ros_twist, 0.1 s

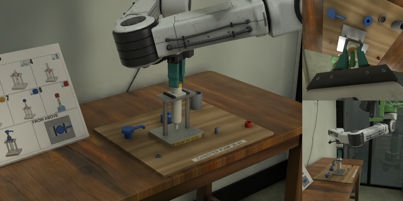R 743 46 183, 0 0 -100, 50 -86 0, 28. Base. Camera -343 849 663, 78 -51 -37, -55 -83 -1

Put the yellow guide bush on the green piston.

twist: {linear: {x: 0.001, y: 0.000, z: -0.008}, angular: {x: 0.00, y: 0.00, z: 0.00}}
gripper: {position: 0.043}
cmd_vel: {linear: {x: 0.000, y: 0.000}, angular: {z: 0.00}}
